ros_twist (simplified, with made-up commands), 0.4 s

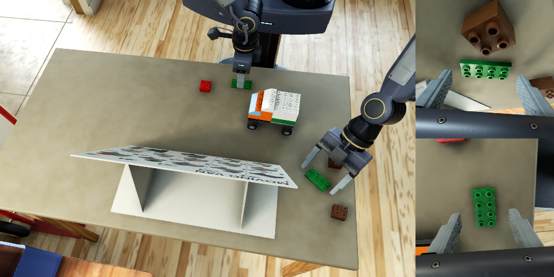R 316 33 47, 0 -1 -100, -99 -15 0, 62. L 556 311 24, 49 -28 -83, 51 86 0, 84. Base. Camera 899 169 773, -42 -20 -88, -33 94 -5

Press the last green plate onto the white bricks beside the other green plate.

right_twist: {linear: {x: 0.000, y: 0.000, z: 0.000}, angular: {x: 0.00, y: 0.00, z: 0.00}}
right_gripper: {position: 0.062}
left_twist: {linear: {x: -0.006, y: -0.005, z: 0.026}, angular: {x: 0.16, y: 0.21, z: -0.65}}
left_gripper: {position: 0.084}
cmd_vel: {linear: {x: 0.000, y: 0.000}, angular: {z: 0.000}}
